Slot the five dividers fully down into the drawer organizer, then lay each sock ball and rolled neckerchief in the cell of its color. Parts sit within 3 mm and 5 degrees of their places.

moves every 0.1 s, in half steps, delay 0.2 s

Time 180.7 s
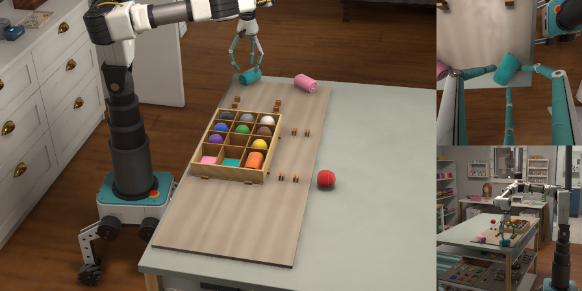C534 R519771787500600500432500573067t500460699i534520699m466520699e496674704

hold
hold
hold
Rt500511500i490494500m510494500
Rt500510501i492495502m508495502
Rt500510501i492495502m508495502
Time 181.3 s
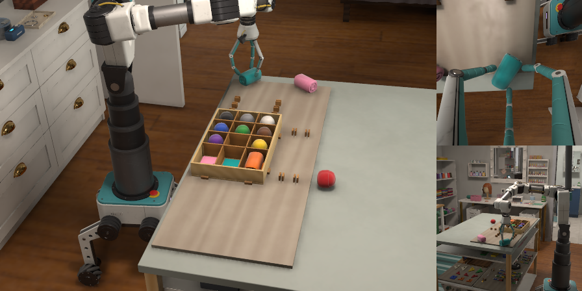C534 R519776787500600500432500573067t500460699i534520699m466520699e497676705

Rt500510500i493494501m508495501
Rt500512500i491492500m510492500
hold
Ri492492499m508492499
Rm506492498
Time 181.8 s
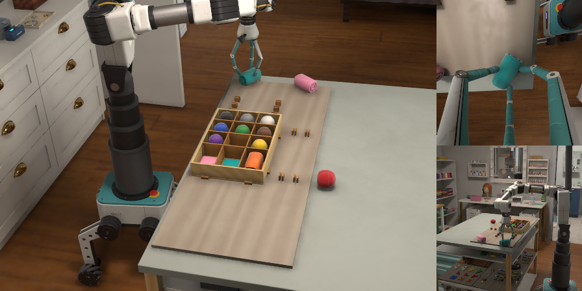C534 R519775787500600500432500574053t500468701i528518702m472518702e497676705

Ri494492499m505492499
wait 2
R498500502
R498498502
R498492502
R498486502
R498470502
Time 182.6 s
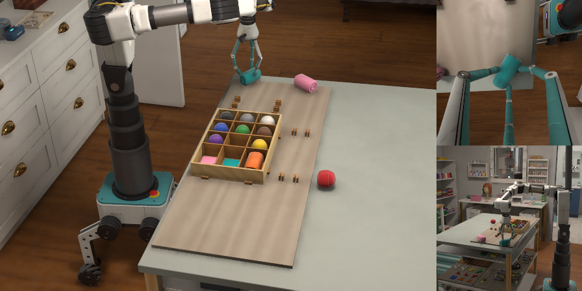C534 R519775787500600500432500573050t500469702i527515703m472515703e497676705

R498452500
R497424490500498500500
R494406473500496500500
R489416437500492500500
R482444402498490500500
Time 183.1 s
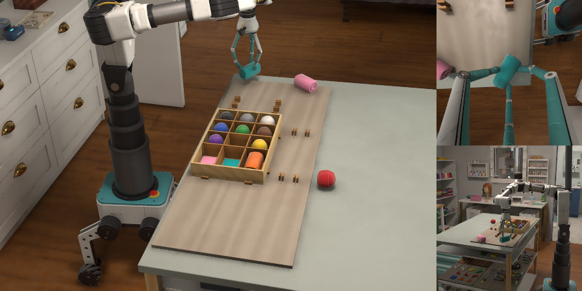C534 R519768787500600500432500573049t500470702i527515703m473515703e496672703

R480472378498486502500
R479488368500486502500
R479496366500484500500
R478498366500484500500e456496378
R477498368498484500500e450494383
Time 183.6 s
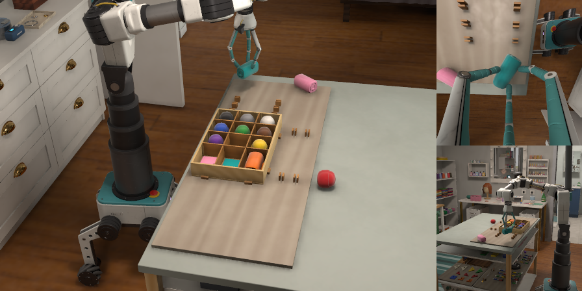C534 R516757764500600500426500567049t500470702i527515703m473515703e492665683

R477498368498486502500
R477498368498486502500
R477500368498486502500
R479500368498484500500
R479498368498484500500
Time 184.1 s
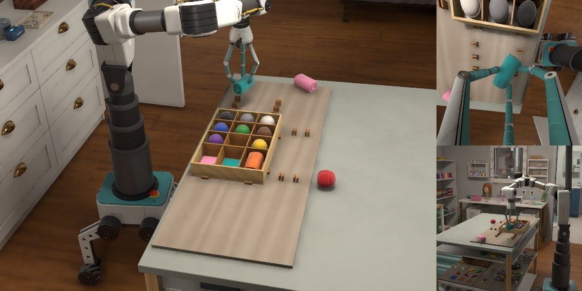C534 R512757734500600500419500558049t500470702i527515703m473515703e480664656

R479498368498484500500e408514400
R479498368498486500500e404514407
R479498370500486500500e399516415
R477496370500486502500
R477496368498484502500
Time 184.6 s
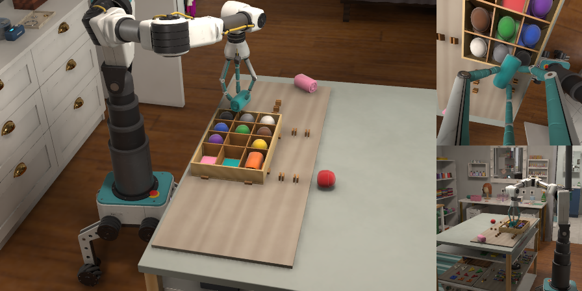C534 R508757708501600500413500549049t500470702i527515703m473515703e462667634

R479496368498484500500
R479498368498484500500
R479498368498486500500e396530451
R479498368498486500500e399528459
R479498368498484500500e403528465
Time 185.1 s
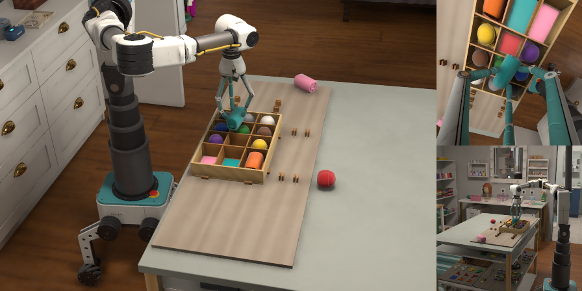C534 R503757676500600501407500538049t500470702i527515703m473515703e439673618

R477500368498484500500e412530474
R479502374498486500500e420528479
R483508398498488500500
R488512429
R493510463
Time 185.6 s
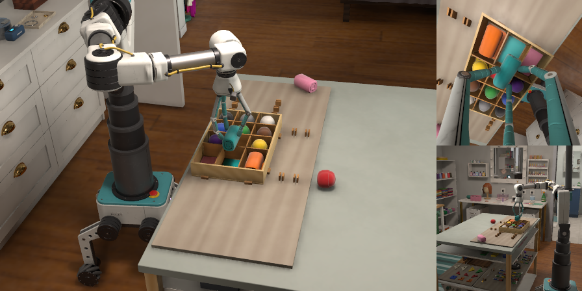C534 R499757650500600500404500529049t500470702i527515703m473515703e419679611

R497504486500498500500
R498500498
hold
R498498502498500500500
hold
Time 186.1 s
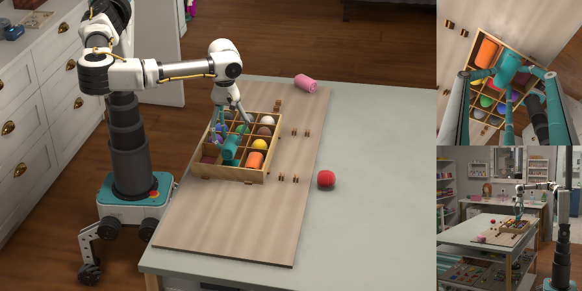C534 R498759640500600500403500525048t500470702i527515703m473515703e414681610

hold
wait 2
R500496504
hold
R499496506
hold
